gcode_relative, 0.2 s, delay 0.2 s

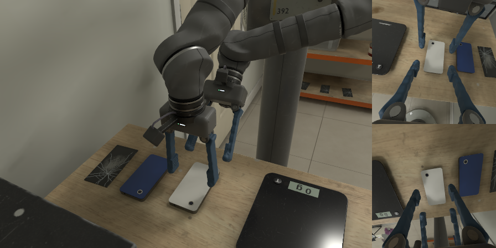R 614 -316 62, 0 0 -100, -40 -91 0, 80. L 541 -282 58, 65 -28 -71, -40 -92 0, 80. Camera 1061 -263 508, -81 -10 -58, -7 99 -7

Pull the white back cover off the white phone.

T1 G91 G1 X0.0 Y0.1 Z0.0
T2 G91 G1 X0.0 Y0.1 Z0.0
